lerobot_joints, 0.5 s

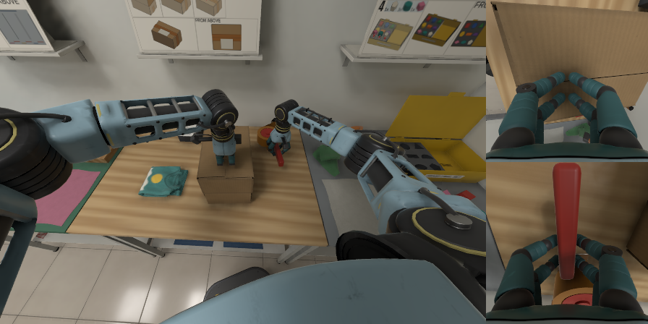R joints 58 45 -64 65 68 -82 -59, 562 -357 66, 3 -1 -100, 25 97 0, 15, tips 19 -16 130, 19 15 131, -19 15 131, -19 -16 131. L joints 103 -2 -106 78 -84 71 62, 481 -99 211, 20 -6 -98, 93 -30 21, 4, tips 18 10 131, 19 -10 131, -19 -10 131, -19 10 131. Torso joints 766. Base. Head -20 52. Camera 125 -28 639, 58 -21 -79, -34 -94 0
{"right_j1.pos": 58.2, "right_j2.pos": 45.0, "right_j3.pos": -63.6, "right_j4.pos": 65.1, "right_j5.pos": 67.7, "right_j6.pos": -81.8, "right_j7.pos": -58.9, "right_grip.pos": 13, "right_thumb_x.pos": 18.5, "right_thumb_y.pos": -15.9, "right_thumb_z.pos": 129.8, "right_index_x.pos": 18.6, "right_index_y.pos": 15.2, "right_index_z.pos": 131.0, "right_middle_x.pos": -18.6, "right_middle_y.pos": 15.1, "right_middle_z.pos": 131.1, "right_ring_x.pos": -18.6, "right_ring_y.pos": -16.3, "right_ring_z.pos": 131.1, "left_j1.pos": 103.1, "left_j2.pos": -1.9, "left_j3.pos": -106.1, "left_j4.pos": 78.3, "left_j5.pos": -84.4, "left_j6.pos": 70.8, "left_j7.pos": 61.6, "left_grip.pos": 4, "left_thumb_x.pos": 18.4, "left_thumb_y.pos": 10.0, "left_thumb_z.pos": 130.9, "left_index_x.pos": 18.6, "left_index_y.pos": -10.3, "left_index_z.pos": 131.2, "left_middle_x.pos": -18.6, "left_middle_y.pos": -9.9, "left_middle_z.pos": 131.3, "left_ring_x.pos": -18.6, "left_ring_y.pos": 9.9, "left_ring_z.pos": 131.1, "t1.pos": 765.9, "forward.pos": 0.0, "left.pos": 0.0, "turn_left.pos": 0.0, "pan.pos": -20.0, "tilt.pos": 51.6}

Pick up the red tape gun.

{"right_j1.pos": 58.7, "right_j2.pos": 46.2, "right_j3.pos": -63.0, "right_j4.pos": 67.5, "right_j5.pos": 67.9, "right_j6.pos": -82.9, "right_j7.pos": -58.0, "right_grip.pos": 0, "right_thumb_x.pos": 18.5, "right_thumb_y.pos": 8.0, "right_thumb_z.pos": 118.0, "right_index_x.pos": 18.6, "right_index_y.pos": -22.1, "right_index_z.pos": 106.5, "right_middle_x.pos": -18.6, "right_middle_y.pos": -22.1, "right_middle_z.pos": 105.6, "right_ring_x.pos": -18.6, "right_ring_y.pos": 22.2, "right_ring_z.pos": 105.8, "left_j1.pos": 102.8, "left_j2.pos": -1.9, "left_j3.pos": -106.3, "left_j4.pos": 78.3, "left_j5.pos": -84.6, "left_j6.pos": 70.5, "left_j7.pos": 61.7, "left_grip.pos": 6, "left_thumb_x.pos": 18.3, "left_thumb_y.pos": 10.1, "left_thumb_z.pos": 130.9, "left_index_x.pos": 18.6, "left_index_y.pos": -12.3, "left_index_z.pos": 132.2, "left_middle_x.pos": -18.6, "left_middle_y.pos": -12.9, "left_middle_z.pos": 131.5, "left_ring_x.pos": -18.6, "left_ring_y.pos": 10.0, "left_ring_z.pos": 131.5, "t1.pos": 765.8, "forward.pos": -0.2, "left.pos": 0.0, "turn_left.pos": 0.0, "pan.pos": -20.0, "tilt.pos": 51.6}
